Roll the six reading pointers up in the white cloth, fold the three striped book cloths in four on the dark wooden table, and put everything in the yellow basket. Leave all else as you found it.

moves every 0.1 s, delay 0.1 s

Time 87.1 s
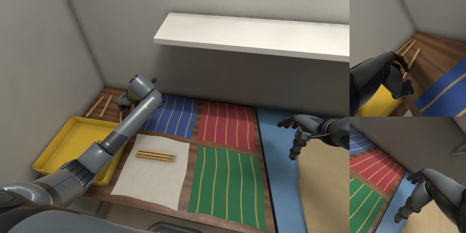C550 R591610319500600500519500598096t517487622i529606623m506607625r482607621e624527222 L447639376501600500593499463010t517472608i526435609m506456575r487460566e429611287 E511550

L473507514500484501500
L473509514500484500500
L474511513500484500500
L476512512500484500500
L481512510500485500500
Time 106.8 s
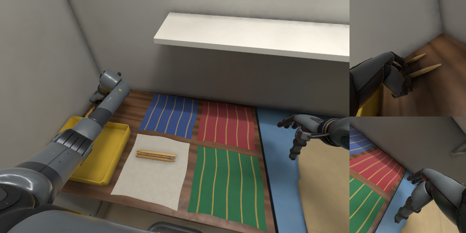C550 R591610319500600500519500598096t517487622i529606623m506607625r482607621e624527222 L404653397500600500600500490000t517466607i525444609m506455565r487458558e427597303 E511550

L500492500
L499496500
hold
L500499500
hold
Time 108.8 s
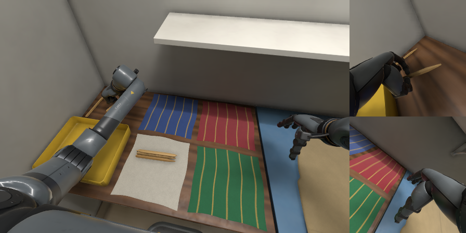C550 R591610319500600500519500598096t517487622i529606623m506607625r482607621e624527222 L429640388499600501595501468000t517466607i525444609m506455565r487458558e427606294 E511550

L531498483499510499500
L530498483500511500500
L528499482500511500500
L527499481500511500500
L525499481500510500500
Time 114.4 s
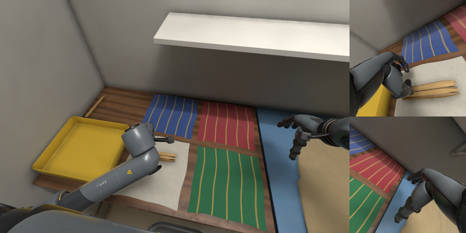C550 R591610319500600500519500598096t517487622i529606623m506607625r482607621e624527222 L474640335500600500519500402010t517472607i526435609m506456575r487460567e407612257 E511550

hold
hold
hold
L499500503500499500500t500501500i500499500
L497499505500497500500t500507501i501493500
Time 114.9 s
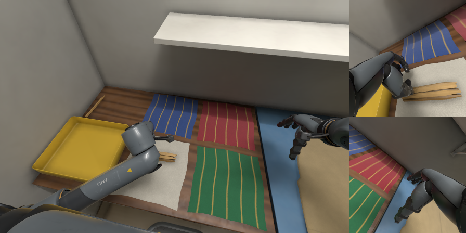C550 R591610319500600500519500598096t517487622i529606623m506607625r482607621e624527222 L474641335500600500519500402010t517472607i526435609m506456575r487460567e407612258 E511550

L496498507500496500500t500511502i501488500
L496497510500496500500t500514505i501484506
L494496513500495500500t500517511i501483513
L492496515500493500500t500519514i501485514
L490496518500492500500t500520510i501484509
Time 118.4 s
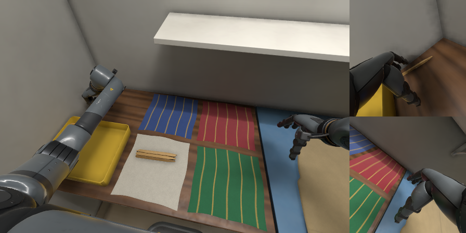C550 R591610319500600500519500598096t517487622i529606623m506607625r482607621e624527222 L401644392500600499597500478071t517513622i529394624m506456575r487460567e419601296 E511550

L495507501500499500500
L498503500
hold
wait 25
L499501500
L499503500
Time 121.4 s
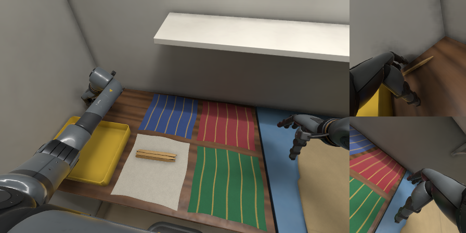C550 R591610319500600500519500598096t517487622i529606623m506607625r482607621e624527222 L399647393500600499598500479071t517513622i529394624m506456575r487460567e419600296 E511550

L499504500
L499504500501501500500
L499504500
L499504500
L499505500
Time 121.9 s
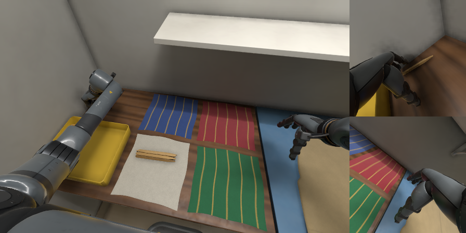C550 R591610319500600500519500598096t517487622i529606623m506607625r482607621e624527222 L398649393500600500597500478071t517513622i529394624m506456575r487460567e419601296 E511550

L499504500
L499504500
L499503500
hold
hold
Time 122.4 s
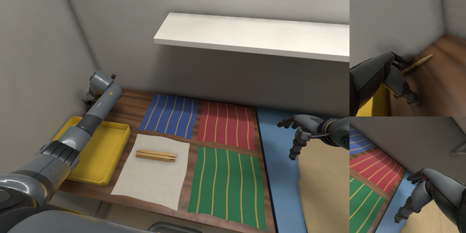C550 R591610319500600500519500598096t517487622i529606623m506607625r482607621e624527222 L398651393500600500597500478071t517513622i529394624m506456575r487460567e419601296 E511550

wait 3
L500501499
hold
L500501500
hold
hold
L500501500
hold
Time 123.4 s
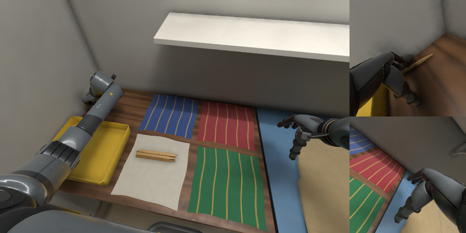C550 R591610319500600500519500598096t517487622i529606623m506607625r482607621e624527222 L398651393500600500597500478071t517513622i529394624m506456575r487460567e419601296 E511550

hold
L500500500
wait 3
L500501500
hold
hold
L500500500
hold
hold
L500501500
hold
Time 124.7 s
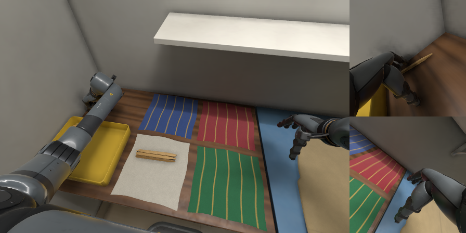C550 R591610319500600500519500598096t517487622i529606623m506607625r482607621e624527222 L398652393500600500597500478071t517513622i529394624m506456575r487460567e420601296 E511550

hold
L500500500
hold
L500501500
hold
Lt500497501i499504501
L501500499
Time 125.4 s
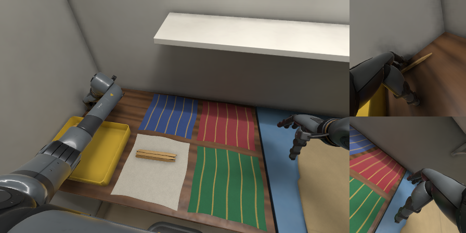C550 R591610319500600500519500598096t517487622i529606623m506607625r482607621e624527222 L398653393500600500597500478071t517513622i529395624m506456575r487460567e420601296 E511550

L503501499t500494502i500501500
L504501499t500495501i500503500
L505501499t500493501i500505501
L505501498t500491502i499509502m500500497r500500497
L505500498
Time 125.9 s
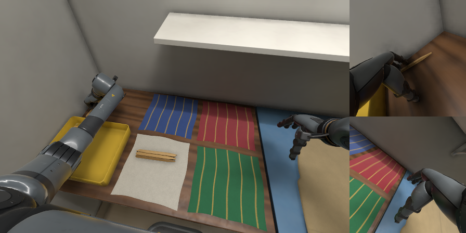C550 R591610319500600500519500598096t517487622i529606623m506607625r482607621e624527222 L400653392500600500597500478060t517504624i528401625m506456574r487460567e420602296 E511550

L504501498t500494501i499507501m500500497r500500497
L504501499t500497500i500504501m500500497r500500497
L505501499t500498500m500500497r500500497
L505501499t500499500i500504501m500500497r500500497
L505501499m500500497r500500497
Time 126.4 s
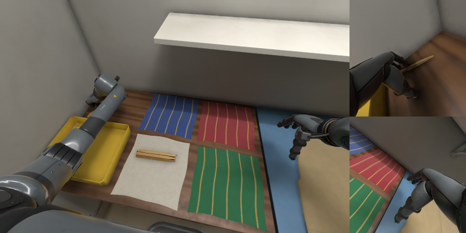C550 R591610319500600500519500598096t517487622i529606623m506607625r482607621e624527222 L402653392500600501597501478050t517497625i528405626m506456569r487460562e421602295 E511550

L505501499m500500497r500499498
L503501499i500503500m500500497r500499498
Lr500499499
Lr500499499
Lt500499500
Li500503500
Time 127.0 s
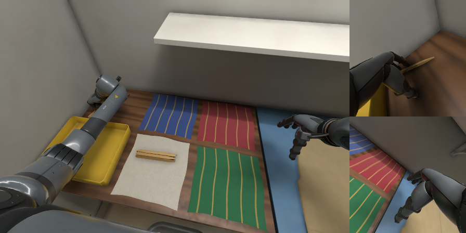C550 R591610319500600500519500598096t517487622i529606623m506607625r482607621e624527222 L404653392500600500597501478048t517496625i528407626m506456565r487458558e421603295 E511550

hold
Lt500499500
Li500504501
Lt500499500
Li500504500
hold
Li500503500
Lt500499499i500503500
hold
Lt500499499i500504500
Lt500497500i500505500
Lt500497500i500506500
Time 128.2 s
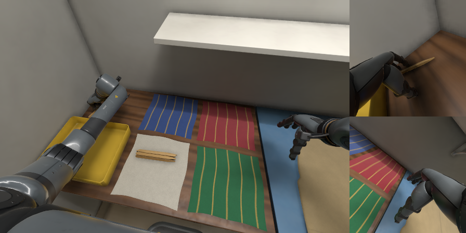C550 R591610319500600500519500598096t517487622i529606623m506607625r482607621e624527222 L404653392500600501597501478045t517494624i528409625m506456565r487458558e421603295 E511550

Lt500497500
Lt500497499i500505500
Li500505500
Lt500498498
L500501500
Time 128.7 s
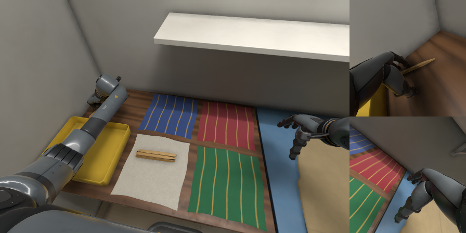C550 R591610319500600500519500598096t517487622i529606623m506607625r482607621e624527222 L404653392500600501597501478039t518490623i527412625m506456565r487458558e421603295 E511550

hold
hold
Li500503500
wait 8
L501501499t499501500i500501500m500500501
L503500498t499507501i500497500m500500504r500501503
L505500497t499513502i501492500m500501507r500501505
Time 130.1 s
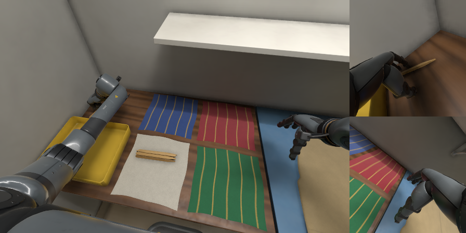C550 R591610319500600500519500598096t517487622i529606623m506607625r482607621e624527222 L404653391500600500597500478037t518489622i527414625m506456565r487458558e421603295 E511550

L505500497t500513501i501491500m500501508r500501505
L505500497i501492500m500500506r500500506
L505500497i500496500r500501504
L504500498i500499500
Li500501500
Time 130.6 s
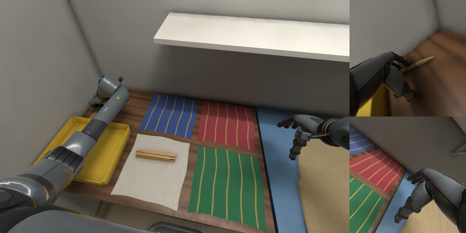C550 R591610319500600500519500598096t517487622i529606623m506607625r482607621e624527222 L407653390500600500597500478056t517503623i528403625m506457574r487459566e422604293 E511550

L501500500
hold
hold
L499498500t500497500i500503500
L499497500t500492501i500505501m500500499
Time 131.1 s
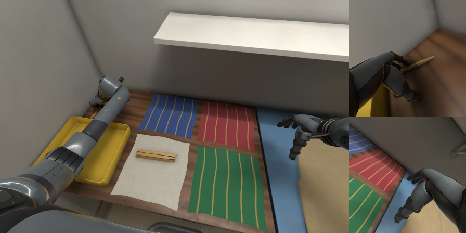C550 R591610319500600500519500598096t517487622i529606623m506607625r482607621e624527222 L407653390500600500597500478056t517503623i528404625m506456575r487460566e422604293 E511550

L499496500t500496500i500501500m500500501
L499496500t500495498i500504500m500500501
L499497500t500496495i500502499m500500501
L499498500t500495493i500505496
L499498500t500496493i500504495
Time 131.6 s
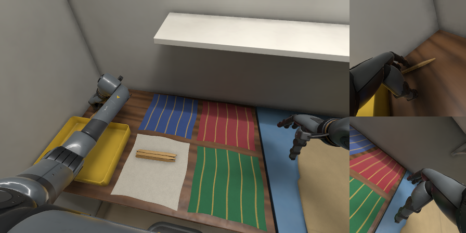C550 R591610319500600500519500598096t517487622i529606623m506607625r482607621e624527222 L407651390500600500597500478046t517495622i528410625m506456575r487460566e421604293 E511550

L499499500t500496493i500505493
L499500500t500495493i500504493
L498500500t500495493i500504493
L498500501t500495495i500504493
L498500501500501500500t500495497i500505494
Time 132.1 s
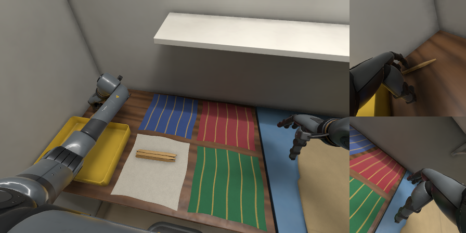C550 R591610319500600500519500598096t517487622i529606623m506607625r482607621e624527222 L406651390500600500597500478034t517487611i527418615m506456575r487460566e421604293 E511550

Lt500495499i500505496
L498500500t500495500i500505498
L498500500t500495500i500504499
L498500500i500505500
L497500501i500505500
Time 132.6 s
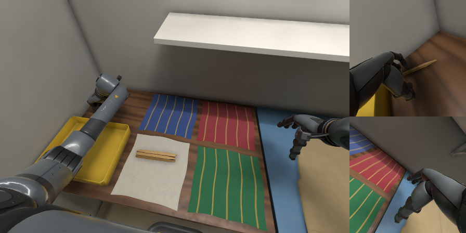C550 R591610319500600500519500598096t517487622i529606623m506607625r482607621e624527222 L405651390500600500597500477023t518480608i527425609m506456575r487460566e421604293 E511550

L497500501t500496500i500505500
L497500501i500505500
L498500501500501500500t500498500i500505500
L498500501t500499500i500504500
L497500501t500498500i500503500
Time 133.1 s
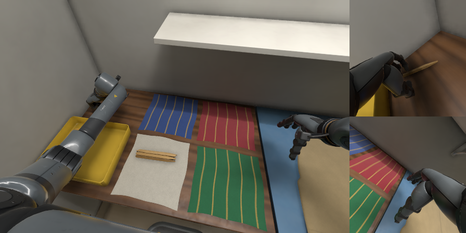C550 R591610319500600500519500598096t517487622i529606623m506607625r482607621e624527222 L404651390500600500597500476014t518475608i526432609m506456575r487460566e421603294 E511550

L497500501t500497500
L497500501t500499499i500502499m500500499
L497500501t500495498i499507497m500500497r500500498
L497501502t500501500i500501500m500500499r500499500
L497501502500501500500t500496499i500504499m500500499r500500499
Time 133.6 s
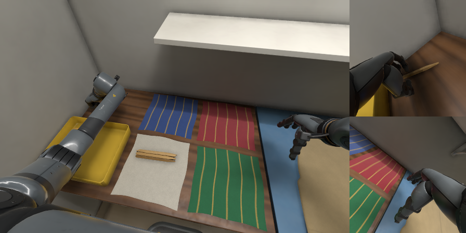C550 R591610319500600500519500598096t517487622i529606623m506607625r482607621e624527222 L402651391500600500597500476009t518472607i525437608m506456574r487460566e420603294 E511550

L497501501t499501501i500496502m500500502r500500501
L497501501
L496501501t500502501m500500501r500500501
L496501502t500501500
L497501502
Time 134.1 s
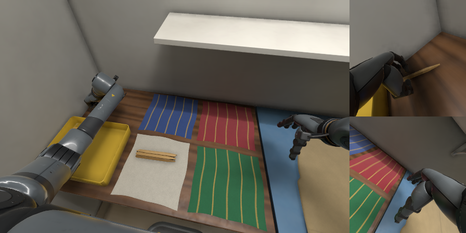C550 R591610319500600500519500598096t517487622i529606623m506607625r482607621e624527222 L400652392500600500597500475009t517472608i526436609m506456575r487460566e420602294 E511550

L498500501
hold
hold
hold
L500502500
L499503500
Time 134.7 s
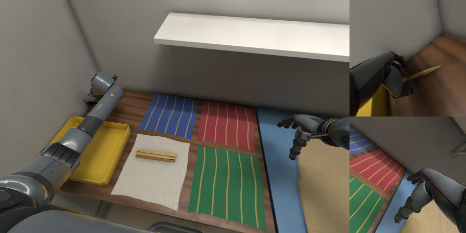C550 R591610319500600500519500598096t517487622i529606623m506607625r482607621e624527222 L399652392500600500597500475009t517472607i526436609m506456575r487460567e420602295 E511550

L499504500500501500500
L498505499
L498506499
L499506499
L499505500
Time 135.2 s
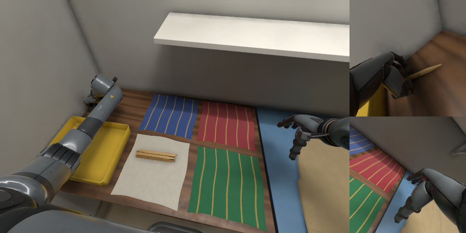C550 R591610319500600500519500598096t517487622i529606623m506607625r482607621e624527222 L399654392500600500597500474009t517472607i526436609m506456575r487460567e420602295 E511550

L499504500
hold
hold
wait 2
L500501500
hold
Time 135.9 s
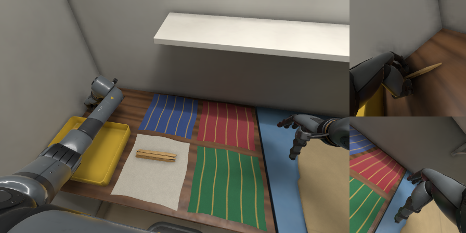C550 R591610319500600500519500598096t517487622i529606623m506607625r482607621e624527222 L398656392500600500597500474009t517472607i526436609m506456575r487460567e420602295 E511550

L500501500
hold
L500501499
L500501500
L500501500
L500501500
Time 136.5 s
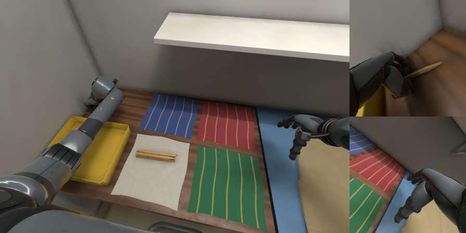C550 R591610319500600500519500598096t517487622i529606623m506607625r482607621e624527222 L398657392500600500597500474009t517472607i526436609m506456575r487460567e420602295 E511550

hold
L500501500
L500502500
Lt500495500i500505500
hold
hold
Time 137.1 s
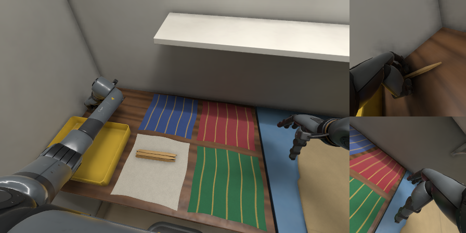C550 R591610319500600500519500598096t517487622i529606623m506607625r482607621e624527222 L398657392500600500597500474006t517470607i525438609m506456575r487460567e420602295 E511550

Li500505500
Li500505500
Lt500498500i500502500
Lt500500499i500500499
L500501500t501498498i500502498m500500497r500500497
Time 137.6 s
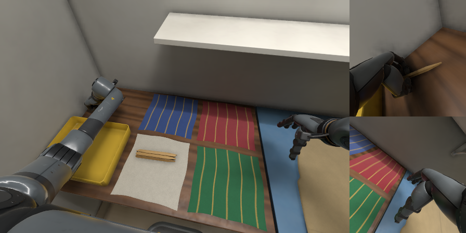C550 R591610319500600500519500598096t517487622i529606623m506607625r482607621e624527222 L398657392500600500597500474001t517467608i525443609m506456575r487460567e420602295 E511550

hold
Lt501497499i500504499m500500497r500500497
Lm500500497r500500497
Lt500497500m500500497r500500497
Lm500500497r500500497
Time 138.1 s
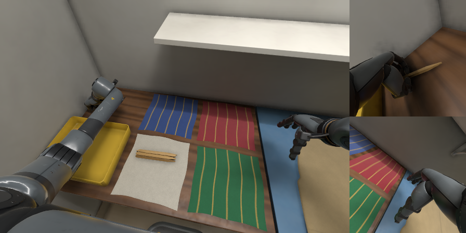C550 R591610319500600500519500598096t517487622i529606623m506607625r482607621e624527222 L398657392500600500597500474001t518467607i525443608m506456571r487460562e420602295 E511550

Lt500496499m500500497r500500497
Lm500500497r500499498
L500499500
L500498500m500499498r500499499
L500495500
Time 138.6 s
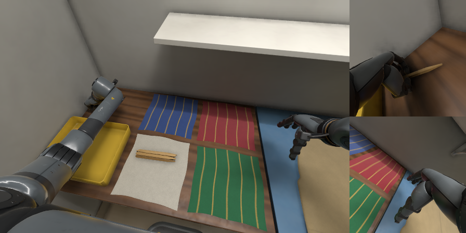C550 R591610319500600500519500598096t517487622i529606623m506607625r482607621e624527222 L398657392500600500597500474000t517466607i525444608m506456566r487459559e420602295 E511550

L500493499
L500491499
L500490500
L499490500
L500490500
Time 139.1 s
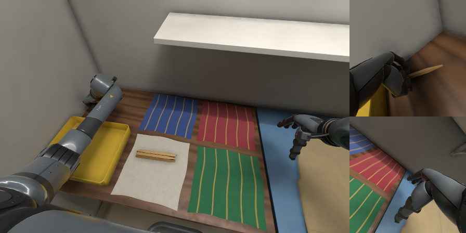C550 R591610319500600500519500598096t517487622i529606623m506607625r482607621e624527222 L398653392500600500597500474000t517466607i525444608m506455566r487458558e420602294 E511550

L500493500
hold
L500499500
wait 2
L502498500
L505496500i500504498r500499499
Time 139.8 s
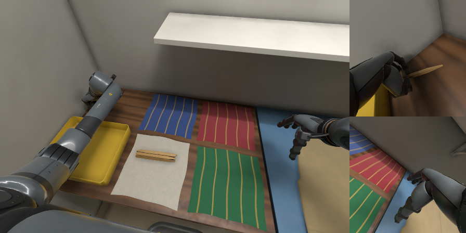C550 R591610319500600500519500598096t517487622i529606623m506607625r482607621e624527222 L398650392500600500597500474000t517466607i525444608m506455565r487458558e419602294 E511550

L508493500500501501500
L511491500
L514490499500501500500
L517488499
L520487498500501500500
